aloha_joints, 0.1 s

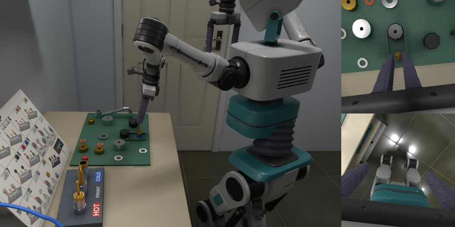R joints 132 6 -86 90 -47 97 -92, 302 40 362, 0 0 -100, 0 -100 0, 128. L joints -1 119 -16 134 88 -62 110, 313 427 98, 9 20 -98, 92 -40 0, 18. Torso joints 333. Base. Camera -692 910 685, 76 -48 -45, -51 -86 6
[-0.010, 2.081, -0.281, 2.336, 1.542, -1.084, 1.912, 0.14, 2.312, 0.110, -1.496, 1.569, -0.827, 1.700, -1.603, 1.00, 0.333, 0.000, 0.000, 0.000]

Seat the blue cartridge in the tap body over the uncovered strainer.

[-0.069, 2.053, -0.280, 2.354, 1.434, -1.063, 1.937, 0.14, 2.312, 0.109, -1.496, 1.568, -0.827, 1.700, -1.603, 1.00, 0.333, 0.000, 0.000, 0.000]
